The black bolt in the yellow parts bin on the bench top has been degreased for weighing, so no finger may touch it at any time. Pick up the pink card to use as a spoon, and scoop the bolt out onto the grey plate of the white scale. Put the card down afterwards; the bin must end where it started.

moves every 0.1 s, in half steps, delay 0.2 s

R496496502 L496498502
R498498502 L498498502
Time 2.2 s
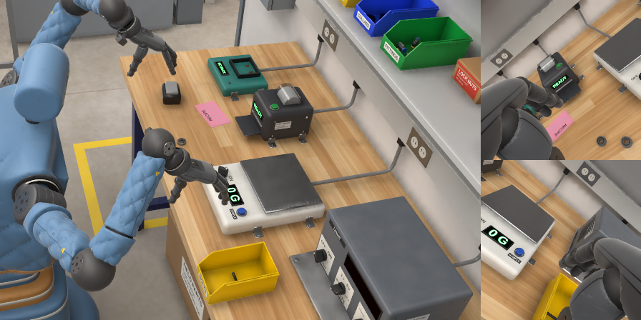C542 R507777520500600500594500534096t517487622i529606624m506607625r482607621e454780461 L468762623500600500406500466096t517513622i529394623m506393625r482393621e406743677

hold
Re498494498 L498500502e502496502
Re494490496 Le500490504
R496498502e492488493 Le500488506
Re492488493 Le502488506
Re490484493 Le500484506
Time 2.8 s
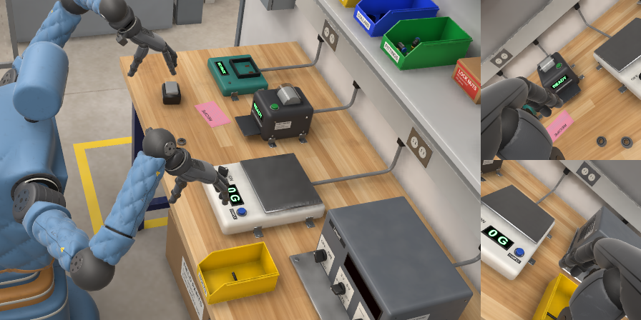C542 R507777520500600500594500534096t517487622i529606624m506607625r482607621e454779460 L469762623500600500406500467096t517513622i529394623m506393625r482393621e406742678

Re489482491 L498500502e498482506
Re489480491 Le498480506
Re487478491 Le500478506
Re487474491 Le498476506
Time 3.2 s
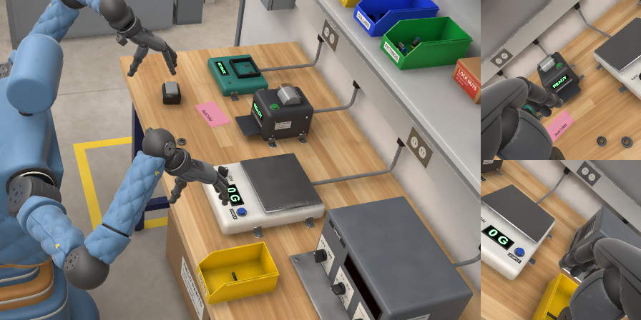C542 R507777520500600500594500534096t517487622i529606624m506607625r482607621e451775458 L469762624500600500406500466096t517513622i529394623m506393625r482393621e405738679

Re487474491 Le498476506
Re487474491 L498500502e500476506
Re487472491 Le500474506
Re487470491 Le498474504
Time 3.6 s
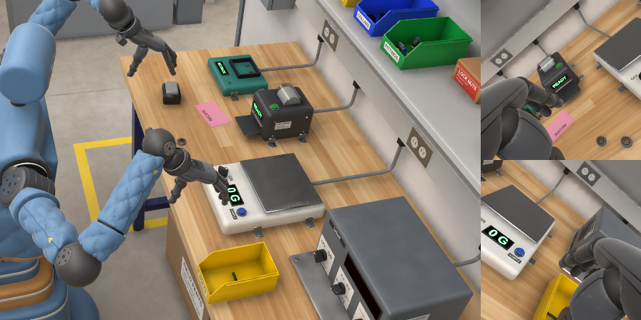C542 R507777520500600500594500534096t517487622i529606623m506607625r482607621e448770456 L469762623500600500406500466096t517513622i529394623m506393625r482393621e403732680

Re488472493 Le500476504
Re488472493 Le500476504
Re488470493 Le500474502
Re488470493 L496498502e500474502
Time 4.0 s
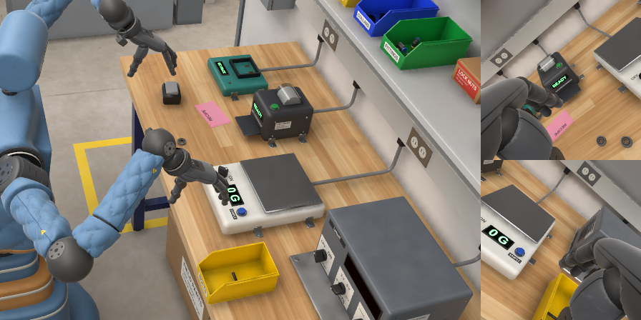C542 R507777520500600500594500534096t517487622i529606623m506607625r482607621e443762453 L469762623500600500406500467096t517513622i529394623m506393625r482393621e403724681

Re490470495 L496496502e500474502
R496496502e490468495 Le502476502
Re490468495 Le502476502
Re492472495 Le502480500
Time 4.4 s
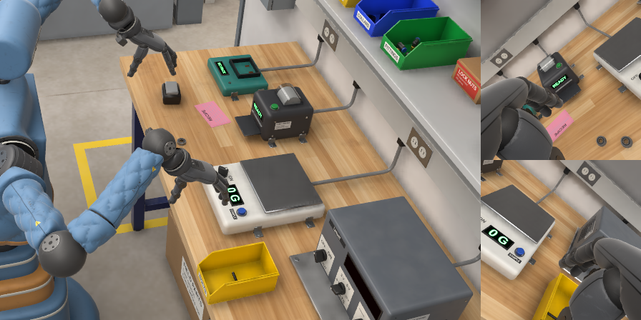C542 R507777520500600500594500534096t517487622i529606623m506607625r482607621e441755452 L469762623500600500406500466096t517513622i529394623m506393625r482393621e402718682

Re496478498 Le502484500
Re498484500 L498496502e502488500
Re498486500 Le502490500
R496494502
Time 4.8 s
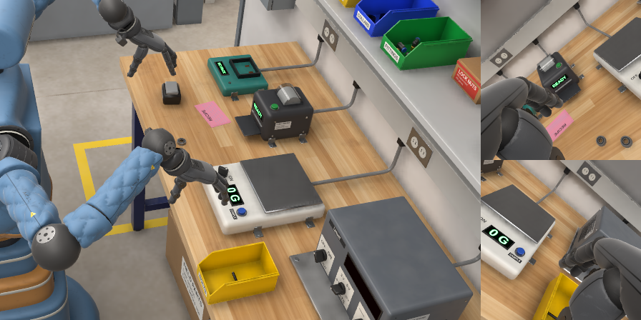C542 R507777520500600500594500534096t517487622i529606623m506607625r482607621e439751451 L469762623500600500406500466096t517513622i529394623m506393625r482393621e402714682

Re500492500 L496496500e502494500
hold
hold
hold
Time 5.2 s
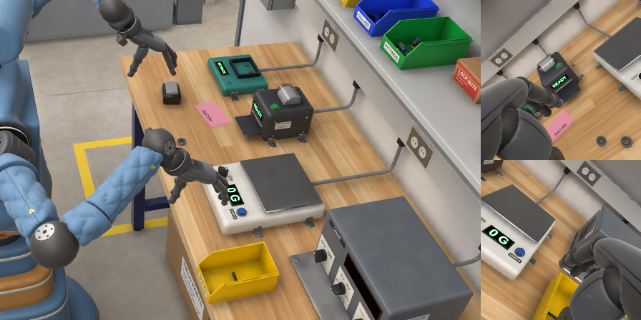C542 R507777520500600500594500534096t517487622i529606623m506607625r482607621e438749450 L469762623500600500406500466096t517513622i529394623m506393625r482393621e402712682

hold
L511506517500498500500t500498501i500502501m500502500r500502500
L525518536500496498500t500493502i499507501m500508500r501508500
L544532555500494498500t500489501i499511501m500512500r501512500
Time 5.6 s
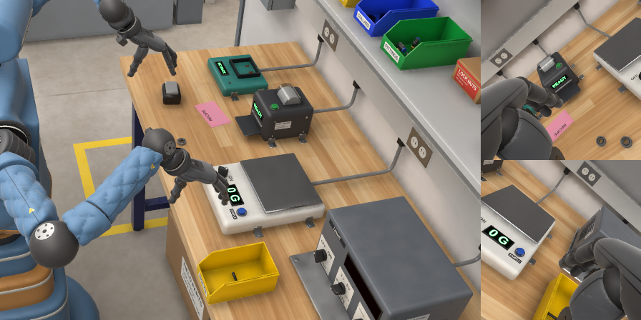C542 R507777520500600500594500534096t517487622i529606623m506607625r482607621e438749450 L469762623500600500406500466096t517513622i529394623m506393625r482393621e402713682

L555542568500492500500t500492501i499506500m500512500r501511500
L561550573500492500500t500495500i500504500m500505500r500505500
L563552575500492498500t500499500i500501500m500501500r500503500e515540513
R496496500 L563556573500490496500t500492501i500506501m500501500e515538509
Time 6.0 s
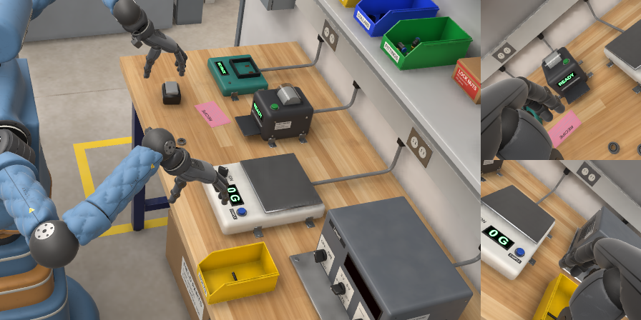C542 R507777520500600500594500534096t517487622i529606623m506607625r482607621e439749451 L478769634500600500407500462082t517503624i528404625m506404625r483405621e404719686

L561560571500490498500t500498500i500502500e522544506
L559564571500492498500t500495500i500503500m500502500e524548504
L557566568502492498500t500488500i500506500m500505500e522546500
L553568564502494498500t500499500i500501500m500501500e525544494
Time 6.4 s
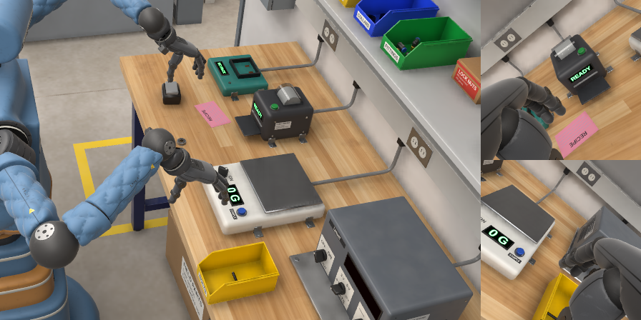C542 R507777520500600500594500534096t517487622i529606623m506607625r482607621e438749450 L493783650500600500410500456074t517498624i528408625m506407625r483407621e408728689

L548566556500494496500t500504500i500498500m500499500
L540564549
L535564543500496498500
L531562536
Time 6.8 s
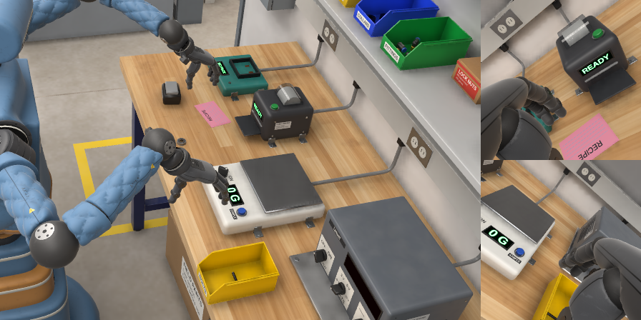C542 R507777520500600500594500534096t517487622i529606623m506607625r482607621e438749450 L507800666501600500413501451071t517496624i528409625m506408625r483407621e414741688

L528556532
L522544526
L515530519500498498500
L505514510
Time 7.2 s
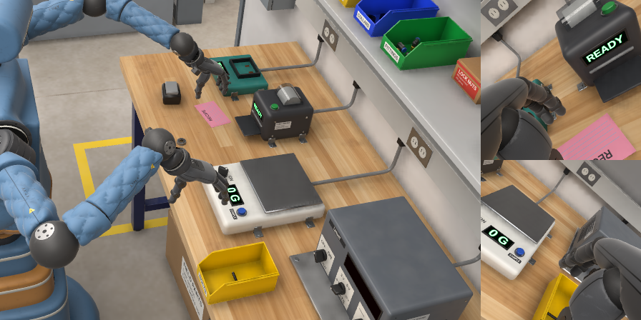C542 R507777520500600500594500534096t517487622i529606623m506607625r482607621e438749450 L514814674501600501414501450074t517498624i528408625m506408625r483407621e418750685

hold
hold
hold
hold
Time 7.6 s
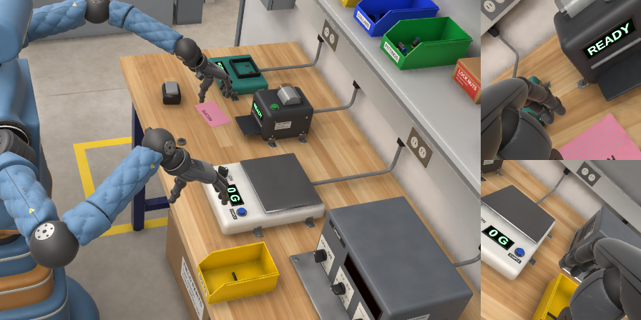C542 R507777520500600500594500534096t517487622i529606623m506607625r482607621e438749450 L516817676502600501414502449074t517498624i528408625m506408625r483407621e419752684

L496496502
L494494502
hold
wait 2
L496518502t500503500i500497500m500497500r500498500
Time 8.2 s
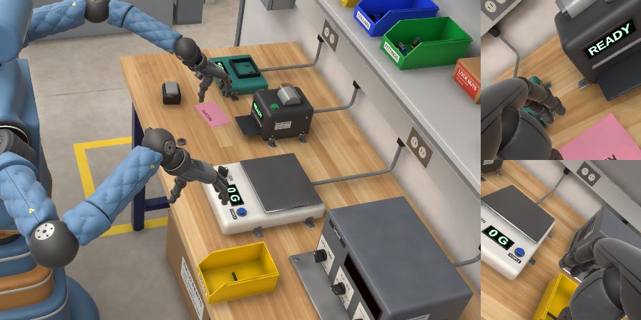C542 R507777520500600500594500534096t517487622i529606623m506607625r482607621e438749450 L515817676502600501414502449074t517498624i528408625m506408625r483407621e418752685

L496540504e511518491
L498554506m500498500r500498500
L498556506500500500500
L496548506
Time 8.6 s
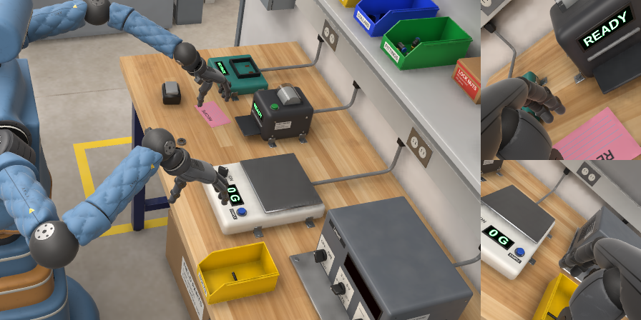C542 R507777520500600500594500534096t517487622i529606623m506607625r482607621e438749450 L515823676502600501414502449079t517501624i528405625m506405625r483406621e419753684

L496532504
L498518502
L498510500
L496506500
